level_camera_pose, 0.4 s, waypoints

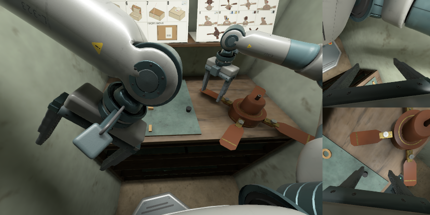R 257 395 468, 1 100 0, 52 -1 -85, 91. L -189 264 109, -70 70 -12, -71 -68 16, 128. Base. Camera 553, 0 73 68, 100 0 0
R564599367501600500552499415091 L453566277430570488429432516128 B500500500

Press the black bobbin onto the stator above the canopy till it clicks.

R542615369500600499552499415083
